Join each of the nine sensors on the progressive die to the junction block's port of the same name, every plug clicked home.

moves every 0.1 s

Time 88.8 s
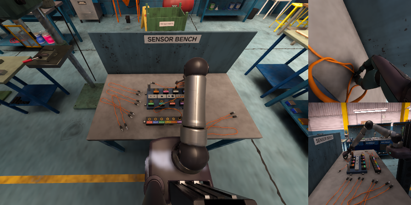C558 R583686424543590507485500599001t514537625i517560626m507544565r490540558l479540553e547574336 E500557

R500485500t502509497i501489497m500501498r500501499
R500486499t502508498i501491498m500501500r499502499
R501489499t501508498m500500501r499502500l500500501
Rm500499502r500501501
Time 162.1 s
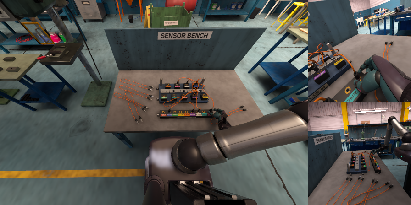C558 R613676341462561569586497551011t515529624i515566625m506544568r490542560l478539555e608562275 E500557

R505488490m500500505r500499504l500501503
R508478487498498498500m499501504r500501503
R510470487494494496500i500499500r500500502
R511463492490490494500m500500502r500500502l500500501
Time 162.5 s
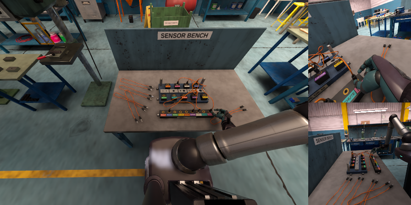C558 R615670337461563567585496553011t515529624i515566625m506543573r490541565l478540558e604556272 E500557

R511459497488487492500
R512458501486485490500
R514459504486484488500l501499501
R519463507486484487500
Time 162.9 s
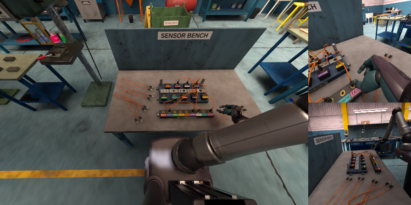C558 R619657336459576550575497566010t515529624i515565625m506543574r490540566l478540559e588542271 E500557

R525468510487484487500
R530475512487484487500
R534482513488484486500
R536488514489484485500
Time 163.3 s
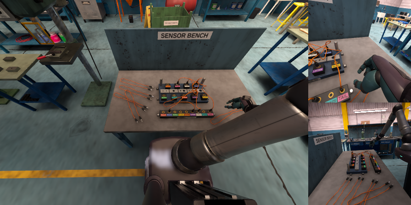C558 R629649339464588530561497579010t515529624i515565625m506543574r490540566l479539559e582538275 E500557

R537493514490484485500e509508516
R537496514490484484500e512511516
R537497514491484484500
R537498514492484483500
